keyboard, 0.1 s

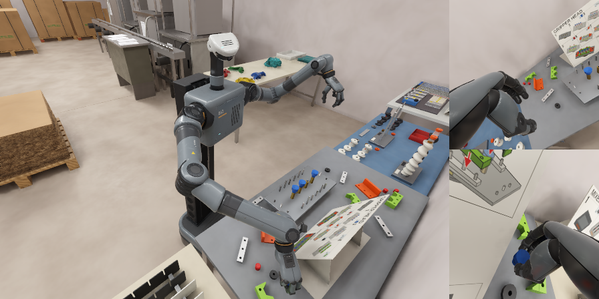R 245 822 311, 0 100 0, 17 0 -99, 22, tips 17 27 123, 25 67 125, 6 65 125, -13 41 58. L 598 491 1088, 0 100 0, -66 0 75, 44, tips 17 -17 124, 26 -77 125, 6 -77 125, -13 -40 67. Base. Camera 898, 1 61 79, 100 -2 0

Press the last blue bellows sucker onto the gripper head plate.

R> r14 x15
